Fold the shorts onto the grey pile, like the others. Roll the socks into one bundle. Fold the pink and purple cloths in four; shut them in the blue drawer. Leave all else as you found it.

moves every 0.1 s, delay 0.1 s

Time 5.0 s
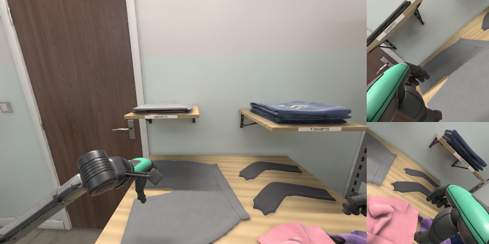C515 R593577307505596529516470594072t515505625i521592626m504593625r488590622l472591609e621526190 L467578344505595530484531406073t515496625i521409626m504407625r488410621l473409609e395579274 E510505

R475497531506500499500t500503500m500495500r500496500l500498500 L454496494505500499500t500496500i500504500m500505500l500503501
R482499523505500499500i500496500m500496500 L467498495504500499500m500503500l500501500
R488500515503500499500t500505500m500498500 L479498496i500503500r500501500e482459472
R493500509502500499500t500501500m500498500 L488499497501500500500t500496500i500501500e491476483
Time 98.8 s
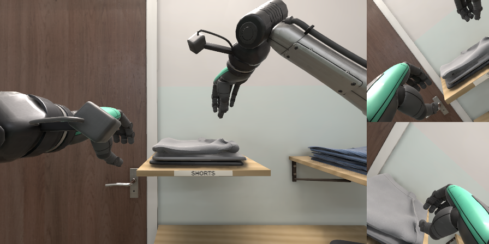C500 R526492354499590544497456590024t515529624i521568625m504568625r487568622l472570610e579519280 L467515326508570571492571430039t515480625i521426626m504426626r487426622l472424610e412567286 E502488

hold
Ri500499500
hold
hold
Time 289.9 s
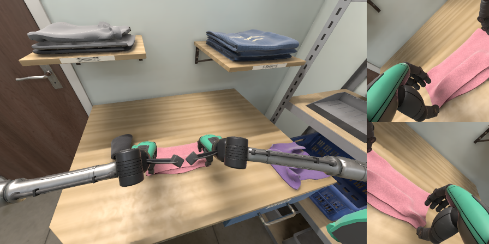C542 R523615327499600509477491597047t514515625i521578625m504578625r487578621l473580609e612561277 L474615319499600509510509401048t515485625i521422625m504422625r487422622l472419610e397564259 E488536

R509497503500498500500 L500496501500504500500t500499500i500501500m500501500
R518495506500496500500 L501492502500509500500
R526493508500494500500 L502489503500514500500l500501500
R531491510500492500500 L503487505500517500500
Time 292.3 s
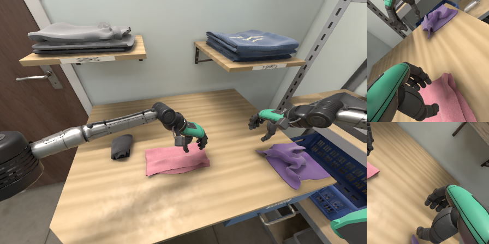C542 R578599347498600509465491593047t514515625i521578625m504578625r487578621l473580609e627528250 L514615337501600500405501468043t515482625i521424625m504424625r488424622l472422609e422556280 E488536

R519494505500502500500 L522512507501509501500
R509497503 L510506504501505501500
R502498501
hold
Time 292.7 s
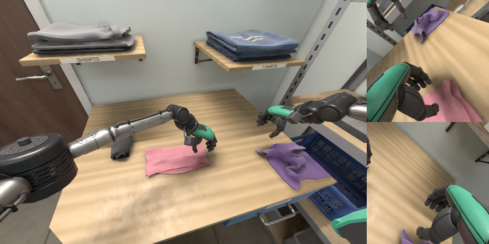C542 R584597349497600508467491594047t514515625i521578625m504578625r487578621l473580609e627527248 L522620340499600500402499480043t515482625i521424625m504424625r488424622l472422609e436559283 E488536

hold
hold
L500502500
L500506500
L500511500499501501500
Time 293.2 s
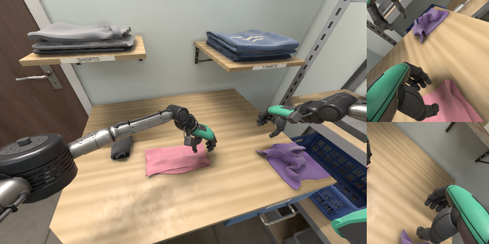C542 R584597349498600509467491594047t514515625i521578625m504578625r487578621l473580609e627527248 L522620340499600501402500480043t515482625i521424625m504424625r488424622l472422609e436560283 E488536

L500514501499501502500i500499500m500499500r500499500l500499500
L501515501500501502500
L501514500500501502500e507501500
L500511500
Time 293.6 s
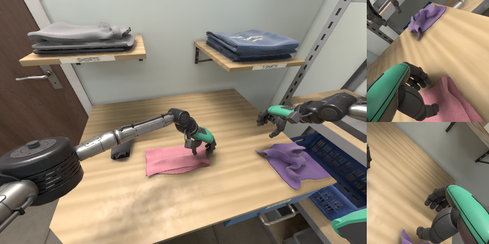C542 R584597349498600509467491594047t514515625i521578625m504578625r487578621l473580609e627527248 L522625340498600500402497481044t515482625i521424625m504424625r487424622l472421610e439562282 E488536

L500508501
L500507500
L500505500
L499504500
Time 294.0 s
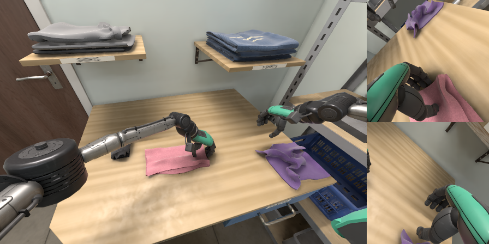C542 R584597349498600509467491594047t514515625i521578625m504578625r487578621l473580609e627527248 L522629340497600500402496481044t515483625i521424625m504423625r487423622l472421610e441562282 E488536

L499504500
L499504500t500500499
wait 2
Lt501499500
hold
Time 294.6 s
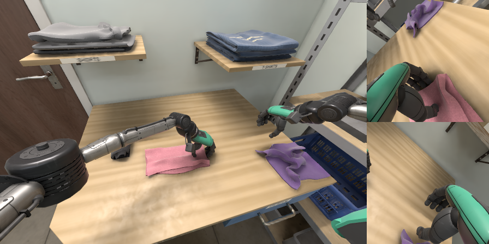C542 R584597349498600509467491594047t514515625i521578625m504578625r487578621l473580609e627527249 L522630340496600500402496481045t515483624i521424625m504423625r487423622l472421610e441563283 E488536

Lt500500501i500501500r500504500l500504500
Lt501491499i500505499m500503499r500506500l500506500
Lt501482497i500510498m500505499
Lt502476495i500512498m500507499r500503500l500503500
Lt503473492i499513497m500508498r500503500l500503500
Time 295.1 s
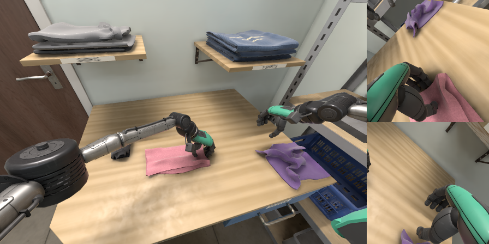C542 R584597349498600509467491594047t514515625i521578625m504578625r487578621l473580609e628527249 L522630340496600500402496481031t515474623i521431624m504427624r487429622l472427610e441562283 E488536

R501500500 Lt502483495m500507499r500504500l500504500
Lt500496500i500504500r500506500l500506500
Lt499503503i500501501m500502501r500506500l500505500
Lt499504503r500503500
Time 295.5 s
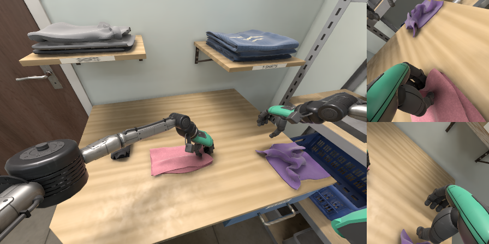C542 R584597348498600509467491594047t514515625i521578625m504578625r487578621l473580609e627527248 L522630340496600500402496481008t516459620i520438623m504434623r487434622l472432610e441563282 E488536

Lt499509503i500498501m500499501r500499500l500499500
Lt499514504i501496502m500499501r500497500l500497500
Lt499516504i501495502
Lt499508503i500498501m500499501r500503500l500503500
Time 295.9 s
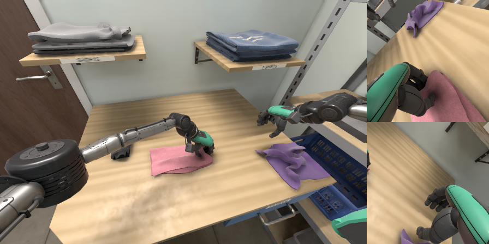C542 R584597348498600509467491594047t514515625i521578625m504578625r487578621l473580609e627527248 L522630340497600500402497481016t516465622i521435625m504434625r487434622l472432610e441563282 E488536

Lt500499500i500503499m500501500r500505500l500505500
Lt501491498i500507498m500503499r500505500
Lt501490498i500507498m500504499l501503500
Lt501485495i499508497m500504498
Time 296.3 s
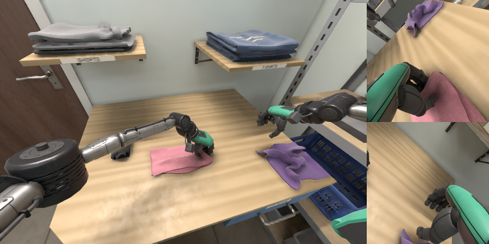C542 R584597349498600509467491594047t514515625i521578625m504578625r487578621l473580609e628527248 L522630340496600500402496481012t516464622i521438624m504435625r487438622l472436610e441563282 E488536

Lt502483493i499510497m500505498r500501500
Lt503478490i499513496m500506498r500502500l500501500
Lt503478490i500513496
Li500514495m500506498r500502500l500502500
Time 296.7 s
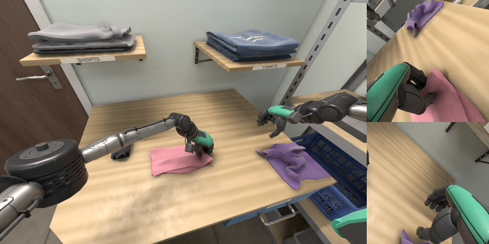C542 R584597348498600509467491594047t514515625i521578625m504578625r487578621l473580609e627527248 L522630340496600500402496481005t515459621i520440624m504439624r487440622l473438610e441563282 E488536

Lt503477489i500515495m501507498r500502500l500502500
Lr500502500l500502500
Lt503477489r500502500l500502500
Lt503476488i499516494m500507497r500502500
Lm500508497l500502500
Li498517494r500502499
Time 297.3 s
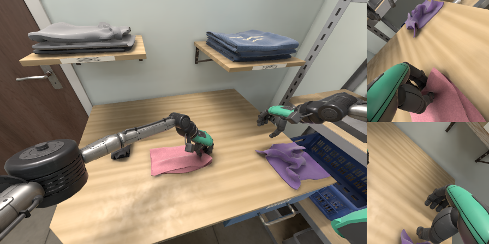C542 R584597348498600509467491594047t514515625i521578625m504578625r487578621l473580609e628527248 L522630340497600500402497481003t516458622i522440625m504440624r487443622l473441610e441563282 E488536

hold
Lt503475488
Lr500501500
Li500517493m500508497
Lt504474487i500518493l500501500
Lr500501500
hold
L499501499
L498498499500500499500r500501500
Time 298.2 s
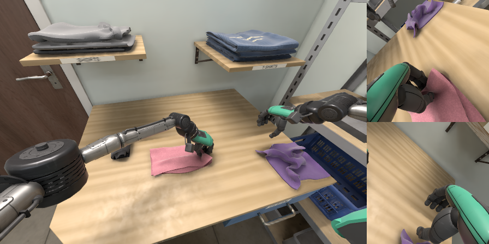C542 R584597349498600509467491594047t514515625i521578625m504578625r487578621l473580609e627527248 L522630340497600500402497481003t516458622i521440625m504441625r487444622l472443610e441563282 E488536

L496493499
L494488499501500498500m500508497
L494484499501500497500r500501500
L494483499500500496500i499519493
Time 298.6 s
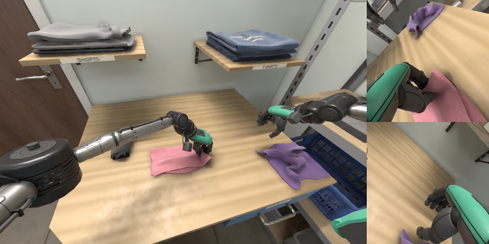C542 R584597348498600508467491594047t514515625i521578625m504578625r487578621l473580609e627527248 L521626340499600501402499481003t516458622i521440625m504441625r487445622l472443610e438562282 E488536

L495483499500500496500l500501500
L495485499500500497500m501508497
L496488499500500498500t504473487r500501500
L497492499500500498500
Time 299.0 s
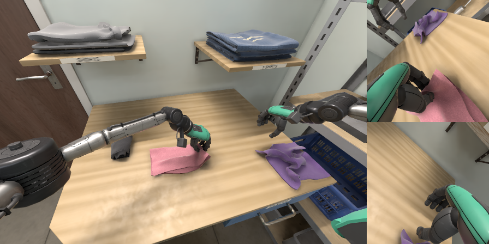C542 R584597348498600509467491594047t514515625i521578625m504578625r487578621l473580609e627527248 L519620339504600501402504481003t516458622i521440625m504441625r487445622l472444610e432561281 E488536

Lm500509496
Lt503473486i499520492r500501499l500501500
hold
hold
Lt504473486
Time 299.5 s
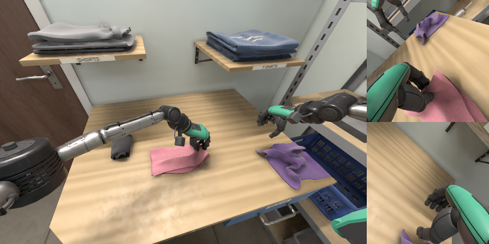C542 R584597348498600509467491594047t514515625i521578625m504578625r487578621l473580609e627527248 L518619339505600501402505481002t515458623i520440626m503441625r487447621l472445610e431561281 E488536

L500499500
L498496500500500499500
L496492499501500498500
L491487498501500496500
L486483498501500494500e479497495
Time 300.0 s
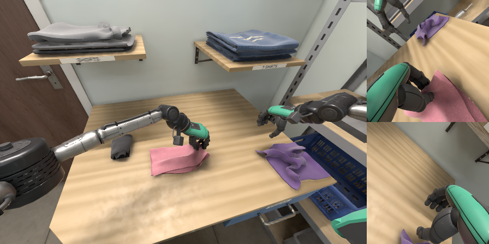C542 R584597348498600508467491594047t514515625i521578625m504578625r487578621l473580609e627527248 L517617339507600502402507481002t515458623i520439626m503441625r487447621l472445610e429561281 E488536

L482482498501500493500
L481483497501500492500
L479485496501500492500
L477486496501500492500
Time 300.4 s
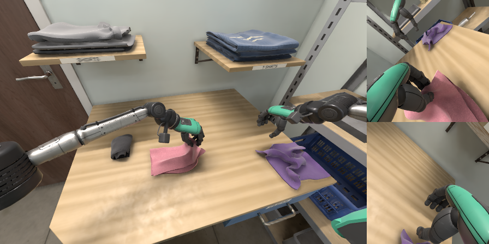C542 R584597348498600509467491594047t514515625i521578625m504578625r487578621l473580609e627527248 L510609338518598504403519482002t515457622i520439626m503441625r487447621l472445610e418561276 E488536

L476488496501500492500
L475491496501500492500i500521492
L475495496501500491500
L476500496502500490500
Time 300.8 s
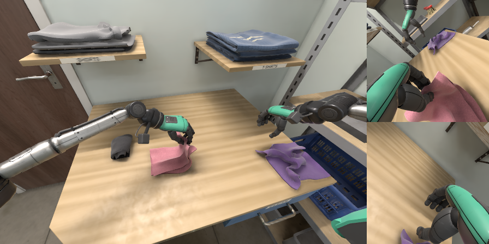C542 R584597348498600509467491594047t514515625i521578625m504578625r487578621l473580609e627527248 L502605336528596506406528482002t515457622i520439626m503441625r487447621l472445610e410563271 E488536

L477506496502500490500t504473486r500501500e484513480
L477510497501500490500m501510496
L478514497501500490500
L480518497501500491500
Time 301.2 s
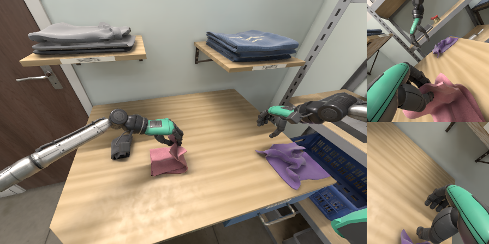C542 R584597349498600509467491594047t514515625i521578625m504578625r487578621l473580609e627527248 L493608335541591508411542483002t515457622i520439626m503441625r487447621l472445610e404569263 E488536

L484516498501500493500i500522491l500501500
L490511498501501496500
L495506499500500498500
hold
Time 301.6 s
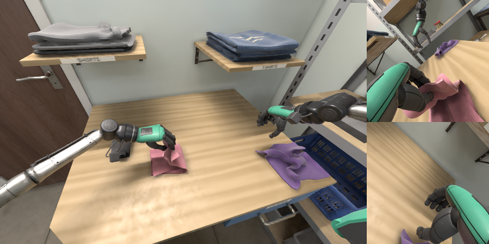C542 R584597349498600509467491594047t514515625i521578625m504578625r487578621l473580609e627527248 L487613334549587510415550484002t515456622i520439626m503441626r487448621l472446610e402575257 E488536

L500500500500500500500
hold
hold
L498501499500500499500
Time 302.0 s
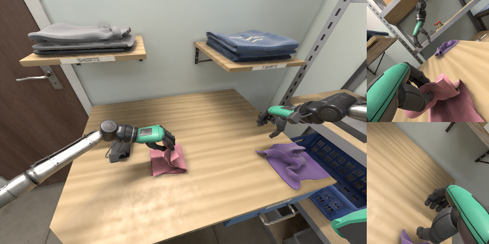C542 R584597349498600509467491594047t514515625i521578625m504578625r487578621l473580609e627527248 L487613334549587510415550484002t515456622i520439626m503441626r487448621l472446610e402576257 E488536

L495503499500500498500
L491506498501500496500
L488508498501500495500
L485511497501500494500
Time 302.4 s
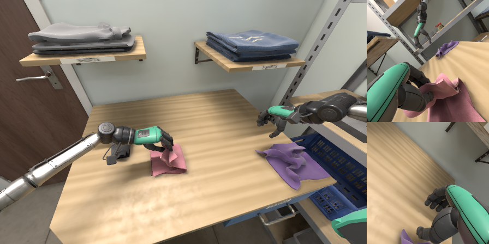C542 R584597349498600509467491594047t514515625i521578625m504578625r487578621l473580609e627527248 L485615333552585510417553485002t515456622i520439626m503441626r487448621l472446610e402577255 E488536

L485511497501500494500
L485512497501500494500
L486513498501500493500
L487514498501500493500
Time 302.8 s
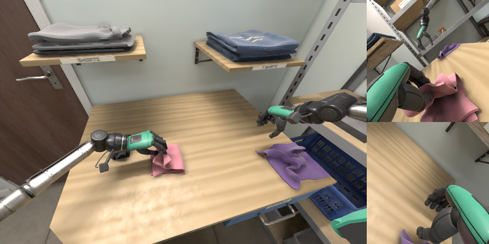C542 R584597349498600509467491594047t514515625i521578625m504578625r487578621l473580609e627527248 L479620332559580512421560485002t515456622i520439626m503441626r487448621l472446610e402581251 E488536

L489513498501500494500e503506496
L491509499501500496500
L494507499500500497500
hold
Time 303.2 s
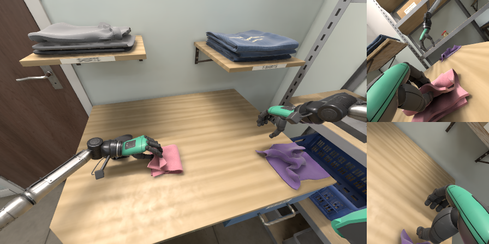C542 R584597349498600509467491594047t514515625i521578625m504578625r487578621l473580609e627527248 L475624332565575513426566486002t515456622i520438626m503441626r487448621l472446610e404584249 E488536

hold
hold
hold
L500498500500500501500t503477489i500520493m501510496l500499500
L501497500500500502500t502491496i500513496m501505497r500496501l500496500
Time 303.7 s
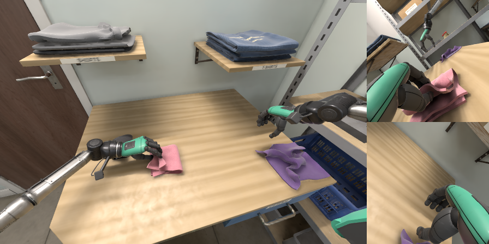C542 R584597349498600509467491594047t514515625i521578625m504578625r487578621l473580609e627527248 L475624332566574512427567486002t515456622i520438626m503441626r487448621l472446610e404584249 E488536

L501496500500500502500t500508501i500502498m501498499r500491500l500493500
L501496500500500502500t499509502i500503499m500500499r500493500
L501495500500500502500t499515502i500496499m500495499r500491500l500494500
L502495500t500510502i500497500m500498500r500497500l500495500
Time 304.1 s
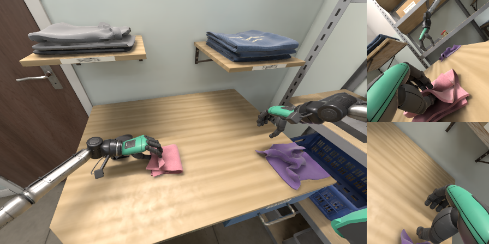C542 R584597349498600509467491594047t514515625i521578625m504578625r487578621l473580609e627527248 L475623332563576512425564486010t515464624i521440626m504439625r487440621l472440609e403583249 E488536

L502496500500500502500t500510500i500492499m500493500r500493500l501492500
L502496500499500502500t500501500i500498500m500498500r500498500l500496500
L501495500499500502500t500504499i500494500m500493500r500493500l500492500
L500496500499500502500t500501500i500498500m500497500r500497500l500496500
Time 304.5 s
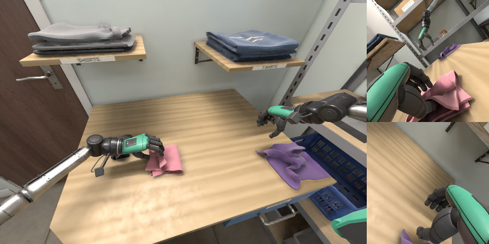C542 R584597349498600509467491594047t514515625i521578625m504578625r487578621l473580609e627527248 L476622332561578512423562485025t515474624i521434625m504434625r487434621l473432610e402582249 E488536

L496496499500500505500t500507500i500493500m500493500r500492500l500492500
L491496498499500508500t500509500i500491500m500491500r500491500l500491500
L487496498498500509500
L487496498498500510500m500496500
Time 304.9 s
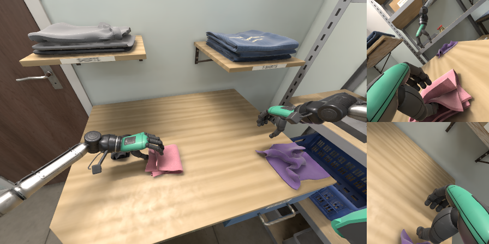C542 R584597349498600509467491594047t514515625i521578625m504578625r487578621l473580609e627527248 L473620331555583511418556485042t515481624i521425625m504424625r487424622l472422610e400580249 E488536

L486496498498500510500
L486494498499500509500
L491496498499500506500
hold
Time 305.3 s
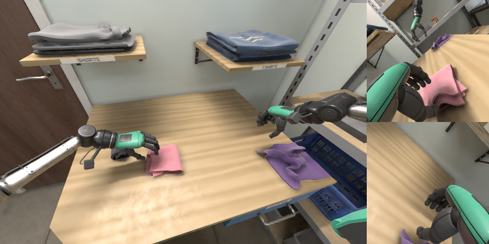C542 R584597349498600509467491594047t514515625i521578625m504578625r487578621l473580609e627527248 L468619330544589509412545483047t515484624i521422625m504422625r487422622l473420610e396575249 E488536

hold
L500500500
hold
L499498499500499501500
L499495498499498502500
L497490496499495504500
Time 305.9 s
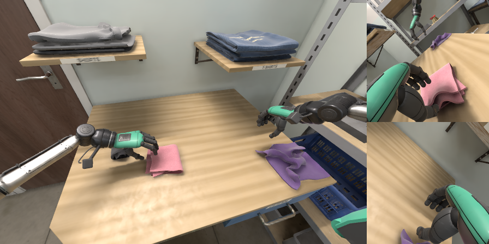C542 R584597349498600508467491594047t514515625i521578625m504578625r487578621l473580609e627527248 L467619330542590509411543483047t515484624i521422625m504422625r487422622l473420610e395574249 E488536

L494485494498492507500e483481493
L494481493497488509500
L496480492497486509500
L499481492497485507500
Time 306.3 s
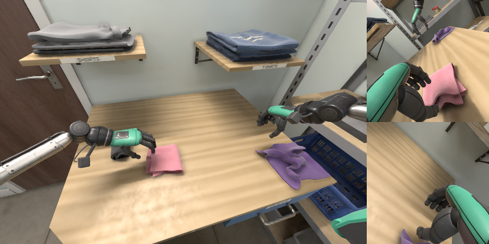C542 R584597348498600508467491594047t514515625i521578625m504578625r487578621l473580609e627527248 L465613328533594510410535472047t515484624i521422625m504422625r487422622l473420610e389567246 E488536

L499482491497485506500
L500483491497484505500
L500484491497484504500
L501485491497484504500
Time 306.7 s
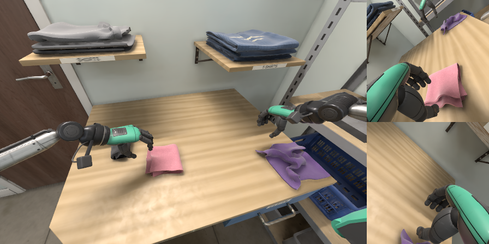C542 R584597348498600509467491594047t514515625i521578625m504578625r487578621l473580609e627527248 L464606325522597512416525452047t515484624i521422625m504422625r487422622l473420610e384559242 E488536

L502487491497484504500
L502489493498487503500
L501492495499490502500
L500496498499494501500
